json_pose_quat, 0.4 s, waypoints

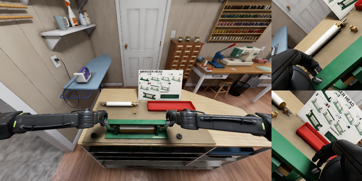R 449 -209 150, 0 0 -100, 100 0 0, 37, tips 13 15 104, 20 65 106, 5 63 105, -8 34 55, -18 32 50. L 449 202 149, 0 0 -100, -100 0 0, 35, tips 13 -15 104, 20 -61 105, 5 -63 105, -8 -34 56, -18 -32 50. Base. Camera 138 1 668, 76 1 -65, 1 -100 0
{"right": {"position": [0.449, -0.209, 0.150], "rotation": [0.000, 0.706, 0.708, 0.001], "gripper": 0.037, "thumb": [0.013, 0.015, 0.104], "index": [0.020, 0.065, 0.106], "middle": [0.005, 0.063, 0.105], "ring": [-0.008, 0.034, 0.055], "little": [-0.018, 0.032, 0.050]}, "left": {"position": [0.449, 0.202, 0.149], "rotation": [0.002, 0.705, -0.709, 0.000], "gripper": 0.035, "thumb": [0.013, -0.015, 0.104], "index": [0.020, -0.061, 0.105], "middle": [0.005, -0.063, 0.105], "ring": [-0.008, -0.034, 0.056], "little": [-0.018, -0.032, 0.050]}, "base": [0.000, 0.000, 0.000]}

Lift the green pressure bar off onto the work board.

{"right": {"position": [0.449, -0.209, 0.147], "gripper": 0.015, "thumb": [0.013, 0.016, 0.104], "index": [0.020, 0.054, 0.106], "middle": [0.005, 0.061, 0.105], "ring": [-0.008, 0.034, 0.056], "little": [-0.018, 0.033, 0.049]}, "left": {"position": [0.449, 0.202, 0.146], "gripper": 0.015, "thumb": [0.013, -0.017, 0.104], "index": [0.020, -0.058, 0.105], "middle": [0.005, -0.058, 0.105]}}
